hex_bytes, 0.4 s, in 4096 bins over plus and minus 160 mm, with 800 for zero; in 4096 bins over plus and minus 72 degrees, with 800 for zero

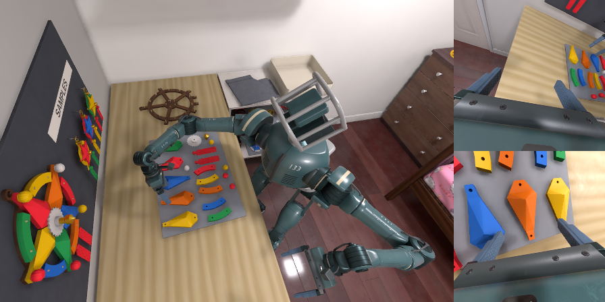R -218 1003 497, 35 90 -25, 25 -35 -90, 110. L 254 864 146, -76 64 -10, -23 -12 96, 110. Base. Camera 1077, 4 81 59, 100 -5 0

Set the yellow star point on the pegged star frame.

6CFB5A86291F77884A000800800800800800800000800800800
